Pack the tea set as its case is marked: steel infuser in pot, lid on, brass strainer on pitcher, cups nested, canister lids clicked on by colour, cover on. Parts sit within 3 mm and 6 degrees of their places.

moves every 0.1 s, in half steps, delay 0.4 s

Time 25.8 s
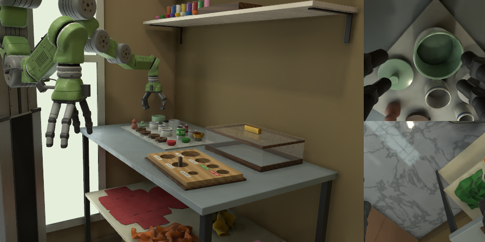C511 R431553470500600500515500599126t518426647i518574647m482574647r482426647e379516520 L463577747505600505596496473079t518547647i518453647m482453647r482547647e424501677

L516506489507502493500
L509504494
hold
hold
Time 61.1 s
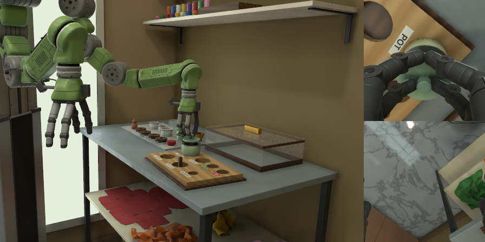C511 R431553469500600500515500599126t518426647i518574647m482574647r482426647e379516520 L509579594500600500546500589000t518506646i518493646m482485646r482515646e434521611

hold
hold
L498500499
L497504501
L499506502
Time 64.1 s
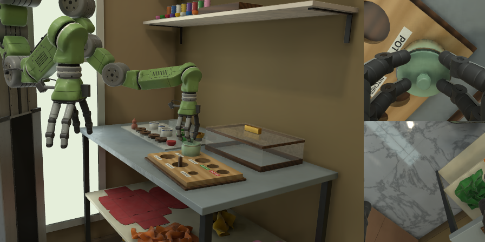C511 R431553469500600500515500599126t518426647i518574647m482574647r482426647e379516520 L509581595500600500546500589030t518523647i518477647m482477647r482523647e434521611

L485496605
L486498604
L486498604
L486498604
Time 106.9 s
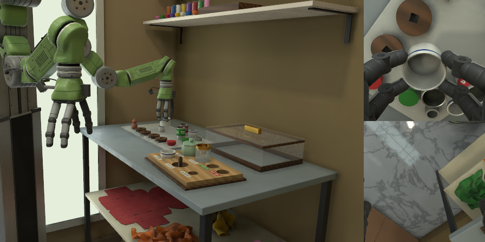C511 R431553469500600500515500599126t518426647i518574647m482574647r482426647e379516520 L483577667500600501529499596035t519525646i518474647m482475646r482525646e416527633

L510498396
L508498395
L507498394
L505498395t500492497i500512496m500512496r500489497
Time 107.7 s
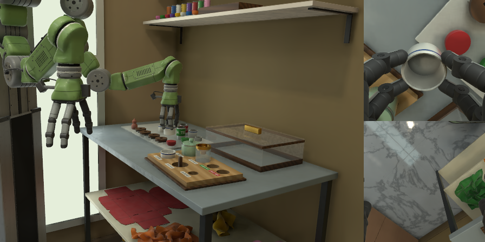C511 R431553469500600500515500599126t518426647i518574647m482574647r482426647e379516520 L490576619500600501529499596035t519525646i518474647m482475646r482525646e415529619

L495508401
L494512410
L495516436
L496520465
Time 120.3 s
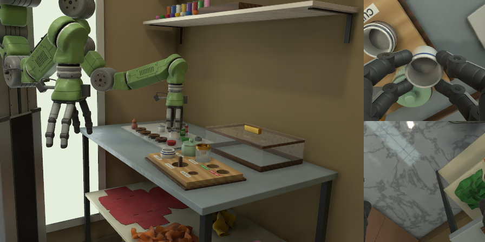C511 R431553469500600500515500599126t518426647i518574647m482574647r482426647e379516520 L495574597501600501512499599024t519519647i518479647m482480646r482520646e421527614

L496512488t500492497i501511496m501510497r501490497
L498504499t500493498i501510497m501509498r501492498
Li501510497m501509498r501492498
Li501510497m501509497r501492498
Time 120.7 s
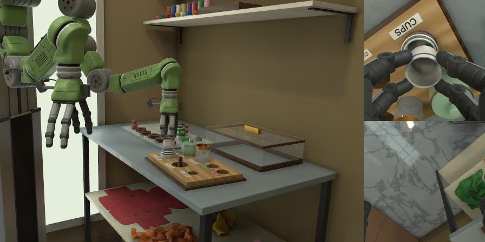C511 R431553469500600500515500599126t518426647i518574647m482574647r482426647e379516520 L490578581500600501512499599025t518519647i518479647m482480646r482520646e420529609

Li501510497m501509497r501491497
hold
hold
L498498503
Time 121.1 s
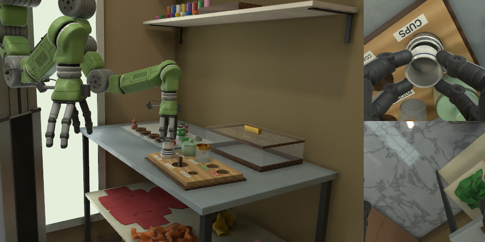C511 R431553469500600500515500599126t518426647i518574647m482574647r482426647e379516520 L490579580500600501512499599025t519520647i518479647m482480647r482521646e419529609

hold
hold
hold
L499500502
L499504502
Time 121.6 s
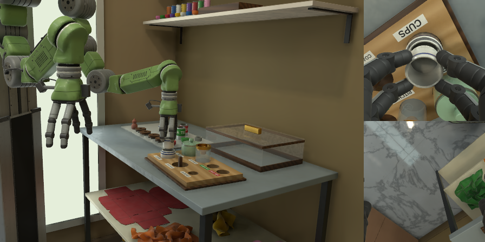C511 R431553469500600500515500599126t518426647i518574647m482574647r482426647e379516520 L490579581500600501512499599025t519520647i518479647m482480646r482520646e419529609

L499508502
L499508502t499493497i501510497m501508497r501491497
L499508502i501510497m501508497r501491497
L498508503i501510497m501509497r501491497
L498510503i501510497m501509497r501492497
L497510501i501510497m501509497r501492497
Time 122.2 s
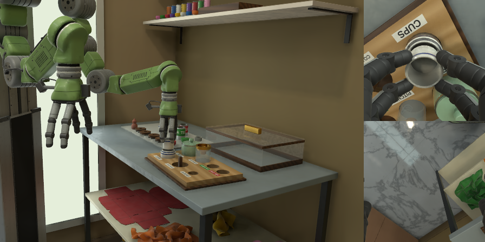C511 R431553469500600500515500599126t518426647i518574647m482574647r482426647e379516520 L490580581500600501512499599025t519520647i518479647m482480646r482520646e419529609

L497508501i501510497m501509497r501492497
L499508502i501510497m501509498r501492498
L499510502i501510497m501509498r501492498
L499510502i501510497m501509497r501492498
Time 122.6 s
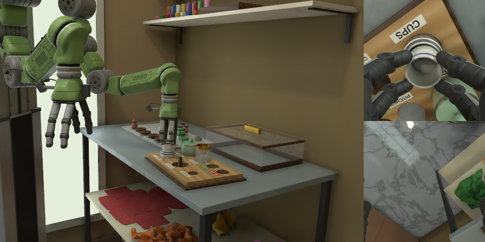C511 R431553469500600500515500599126t518426647i518574647m482574647r482426647e379516520 L490583581500600501512499599025t518520646i518479647m482479646r482520646e419530609

L500508500i501510497m501509497r501491498
L499508502i501510497m501509497r501491498
L497510501i501510497m501509497r501491497
L497510501i501510497m501509497r501491497
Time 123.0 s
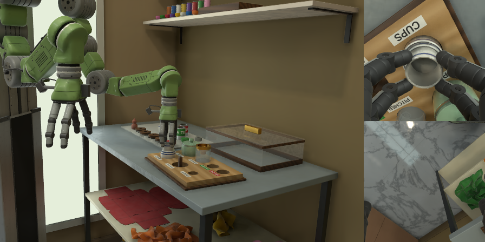C511 R431553469500600500515500599126t518426647i518574647m482574647r482426647e379516520 L490585581500600501512499599025t518520646i518479647m482479647r482521646e419530609

L497506501i501510497m501509497r501491497
Li501510497m501509497r501492497
L499500502i501510497m501509497r501492497
Li501510497m501509497r501491497
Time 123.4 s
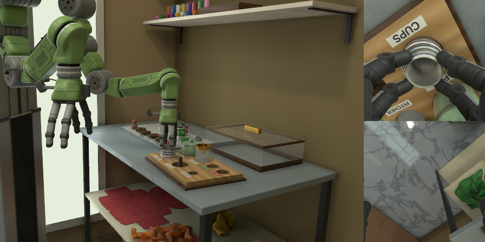C511 R431553469500600500515500599126t518426647i518574647m482574647r482426647e379516520 L490587581500600501512499599025t518520646i518479647m482480646r482521646e418530609

Li501510497m501509497r501491498
Lt500496499i501505499m501504499r501496499
Lt500499500i500501500m500501500r500499500
Lt500501500i500499500m500499500r500501500
Lt500502500i500498500m500498500r500501500
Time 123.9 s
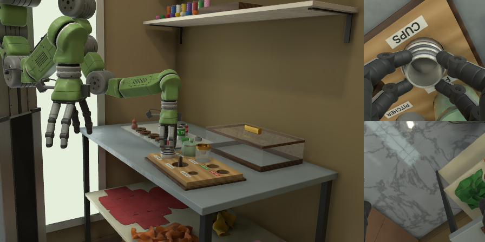C511 R431553469500600500515500599126t518426647i518574647m482574647r482426647e379516520 L490588581500600500512500599025t518520646i518479647m482480646r482520646e419530609

Lt500502500i500498500m500498500r500502500
Lt500502500i500497500m500497500r500503500
Lt500507500i500492500m500492500r500507500
Li500492500m500492500
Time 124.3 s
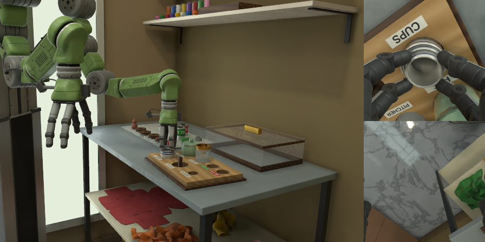C511 R431553469500600500515500599126t518426647i518574647m482574647r482426647e379516520 L490588581500600500512500599027t519521647i518478647m482479647r482522647e419530609

Lt500504500i500495500m500495500r500503500
Li500499500m500499500
L499490502i500501500m500501500
L498476503
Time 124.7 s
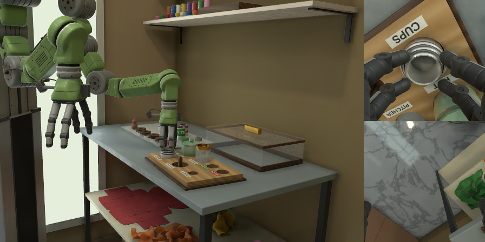C511 R431553469500600500515500599126t518426647i518574647m482574647r482426647e379516520 L490588581500600500512499599034t519525647i518475647m482475647r482526647e419530609

L496464518
L495456551
L491462579t500495500i500505500m500505500r500495500
L490476597
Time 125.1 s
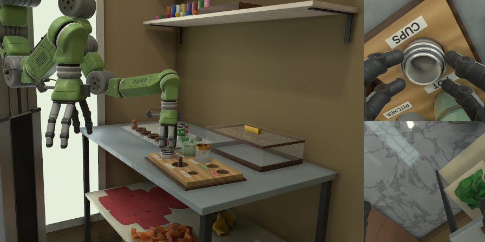C511 R431553469500600500515500599126t518426647i518574647m482574647r482426647e379516520 L490587581500600501512499599043t519529647i518470647m482471647r482529647e418530609

L488488603t500497499i500503499m500503499r500497499
L489496606t500494498i500508498m500508498r500492498
L489500606t500499500i500501500m500501500r500499500
L489500606t500501501
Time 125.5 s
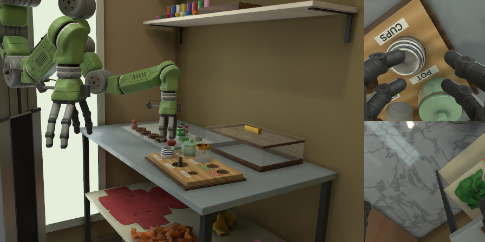C511 R431553469500600500515500599126t518426647i518574647m482574647r482426647e379516520 L489579593501600500512500599037t519526647i518473647m482473647r482527647e414530614

L489500606
L489500606
L489500606
L489500606
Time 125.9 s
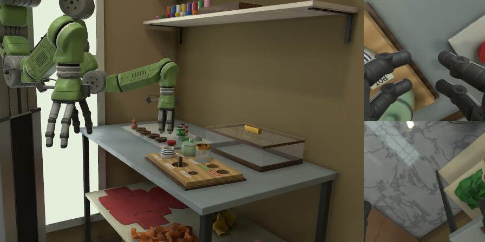C511 R431553469500600500515500599126t518426647i518574647m482574647r482426647e379516520 L487578613501600500512500599027t519522646i518478645m482479645r482521646e411531618

L489500606
L489498606
L489498606
L489498606
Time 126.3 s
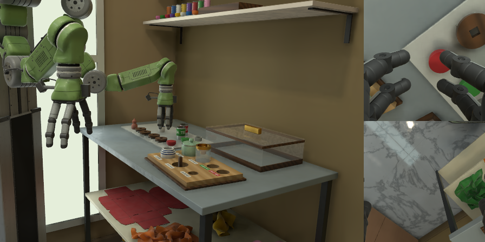C511 R431553469500600500515500599126t518426647i518574647m482574647r482426647e379516520 L484578638500600500512500599032t519524647i518476646m482476646r482523646e410530624

L489500606
L489500606
L490500604
L490500604
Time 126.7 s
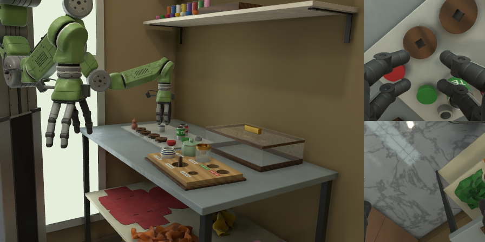C511 R431553469500600500515500599126t518426647i518574647m482574647r482426647e379516520 L481578661500600500512500599032t519524647i518476646m482476646r482523646e413529630

L489504601
L490510597
L491516576
L494520548
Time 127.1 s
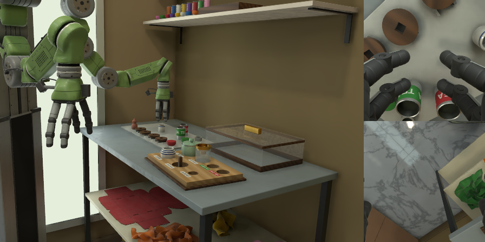C511 R431553469500600500515500599126t518426647i518574647m482574647r482426647e379516520 L479579681500600500512500599032t519524647i518476646m482476646r482523646e417527637

L495516523
hold
L498498499500500500500
hold
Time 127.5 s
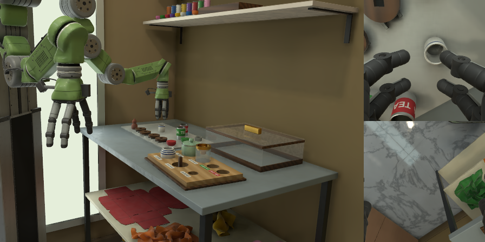C511 R431552470500600500515500599126t518426647i518574647m482574647r482426647e379516520 L477581702500600500512500599032t519524647i518476646m482476646r482523646e421523648

hold
L498510496
L499520497
L499530497
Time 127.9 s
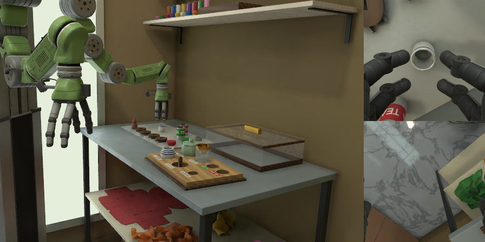C511 R431553470500600500515500599126t518426647i518574647m482574647r482426647e379516520 L476583705500600500512500599032t519524647i518476646m482476646r482523646e422522650

L499534497
L498528499
L498520499
L498510499
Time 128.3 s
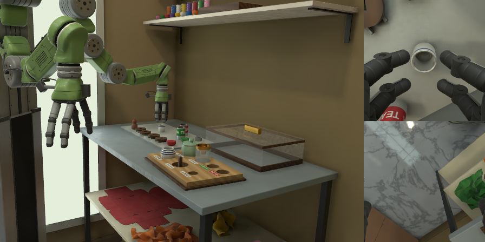C511 R431552470500600500515500599126t518426647i518574647m482574647r482426647e379516520 L477586705500600500512500599032t519524647i518476646m482476646r482523646e422523650

hold
hold
Lt500496499i500502500m500502500r500498500
Lt500494499i500504500m500504500r500496500
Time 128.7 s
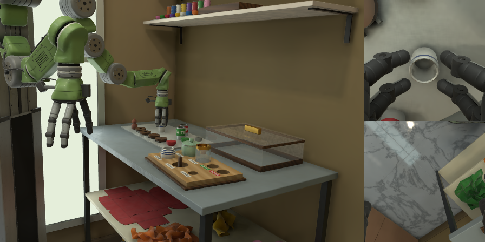C511 R431553470500600500515500599126t518426647i518574647m482574647r482426647e379516520 L477592704500600500512500599032t519524647i518476646m482476646r482523646e423523650

Lt500495500i500504500m500504500r500496500
Lt500496500i500504500m500504500r500496500
Lt500496500i500504500m500504500r500496500
Lt500495500i500504500m500504500r500496500
Lt500496500i500504500m500504500r500496500
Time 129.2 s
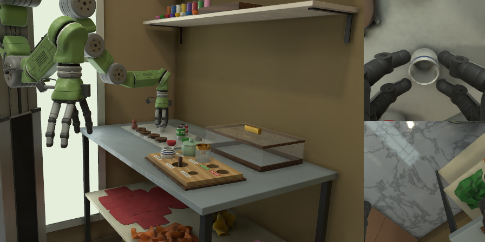C511 R431553470500600500515500599126t518426647i518574647m482574647r482426647e379516520 L477593704500600500512500599025t519519646i518479646m482479646r482521646e422524650

Lt500501500i500505500m500499500r500496500
Li500499500m500499500r500495500
Lt500496498i500504498m500505498r500496498
Lt500491497i500509496m500511496r500491496
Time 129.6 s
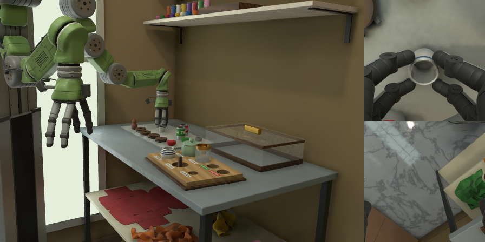C511 R431553470500600500515500599126t518426647i518574647m482574647r482426647e379516520 L477593704500600500512500599018t519516647i518482646m482483646r482517646e422524650

Li500510497
Lm500509497
Li500509497
hold
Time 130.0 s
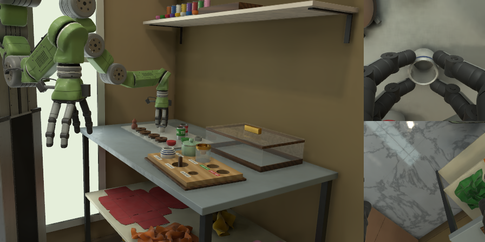C511 R431553470500600500515500599126t518426647i518574647m482574647r482426647e379516520 L477593704500600500512500599016t519515646i518483646m482483646r482514646e422524650

hold
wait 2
L497496498502500501500
hold
hold
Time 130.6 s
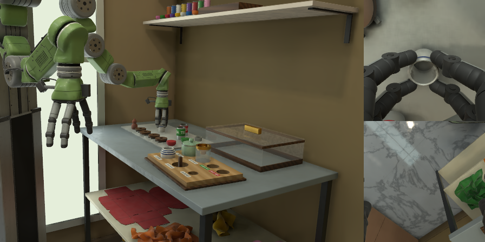C511 R431553470500600500515500599126t518426647i518574647m482574647r482426647e379516520 L477593704500600500512500599013t519513646i518484646m482484646r482514646e422524650

hold
L499484497
L498468492
L501454468500502500500
L504452437500504500500
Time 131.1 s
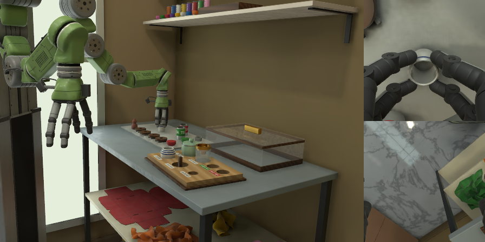C511 R431553470500600500515500599126t518426647i518574647m482574647r482426647e379516520 L476592704500600500512500599013t519513646i518484646m482484646r482514646e422524649

L505462412500506500500t499493498i500511496m500511497r500490497
L506474398500508500500t499492497i500512495m500512496r500489496
L508484395497510501500t499491497i500513495
L509490393497510501500r500488495
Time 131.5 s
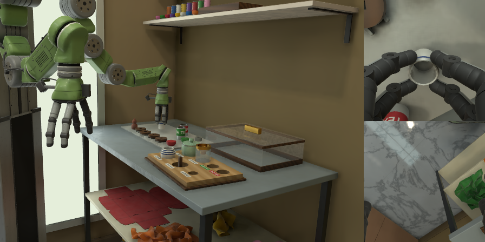C511 R431552470500600500515500599126t518426647i518574647m482574647r482426647e379516520 L477587701500600500513500599013t519513646i518484646m482484646r482514646e421524647

L508492395500508500500
L508492395500508500500
L507492394497508501500
L508490395497510501500
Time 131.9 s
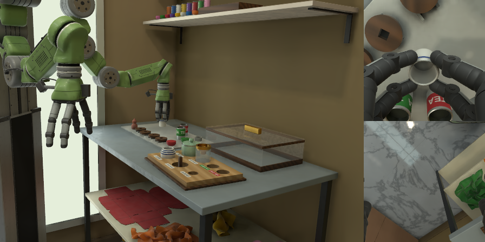C511 R431553469500600500515500599126t518426647i518574647m482574647r482426647e379516520 L479580681500600501519499598013t519513646i518485646m482485646r482514646e417527637

L508492395497510501500
L508492395497508501500
L508492395498508499500
L508490395498508499500
